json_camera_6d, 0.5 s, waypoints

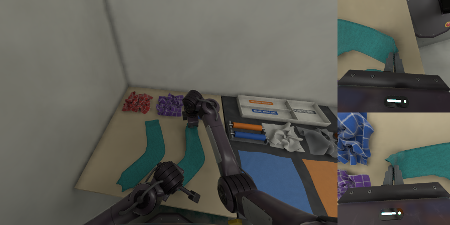R 122 65 748, 12 55 82, 3 83 -56, 3. L 7 285 559, 3 52 85, -59 70 -40, 3. Base. Head 0 49. Camera 1466, 0 -66 -75
{"right": {"position": [0.122, 0.065, 0.748], "rotation": [0.992, -0.093, -0.082, 0.031, 0.827, -0.561], "gripper": 0.003}, "left": {"position": [0.007, 0.285, 0.559], "rotation": [0.804, 0.492, -0.334, -0.594, 0.696, -0.405], "gripper": 0.003}, "base": [0.000, 0.000, 0.000], "head": [0.001, 0.849]}

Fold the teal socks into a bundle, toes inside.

{"right": {"position": [0.122, 0.065, 0.748], "rotation": [0.992, -0.092, -0.083, 0.030, 0.828, -0.560], "gripper": 0.005}, "left": {"position": [0.007, 0.286, 0.559], "rotation": [0.804, 0.491, -0.334, -0.593, 0.696, -0.404], "gripper": 0.004}, "base": [0.004, 0.021, 0.063], "head": [0.001, 0.849]}
